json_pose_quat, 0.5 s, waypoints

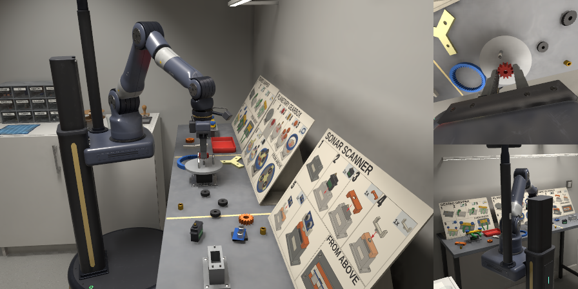R 263 -497 107, 0 1 -100, -28 -96 -1, 33. Base. Camera -73 -1557 529, 32 89 -33, 94 -35 -1
{"arm": {"position": [0.263, -0.497, 0.107], "rotation": [0.004, -0.990, 0.144, 0.001], "gripper": 0.033}, "base": [0.000, 0.000, 0.000]}

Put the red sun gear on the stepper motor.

{"arm": {"position": [0.263, -0.497, 0.093], "gripper": 0.025}}
